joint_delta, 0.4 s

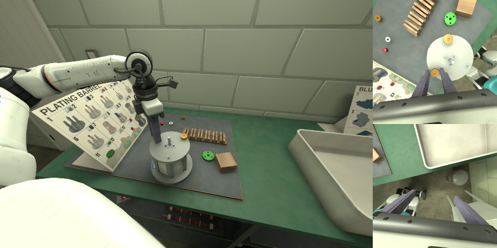R joints -12 130 27 103 -49 90 -153, 383 -348 289, 0 0 -100, 0 -100 0, 128. L joints 115 73 -101 118 -78 97 -161, 375 331 159, 0 0 -100, -45 -89 0, 33. Torso joints 369. Head 32 38. Camera 143 46 491, 67 42 -62, 53 -85 0

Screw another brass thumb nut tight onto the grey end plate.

L489499513497501505957500
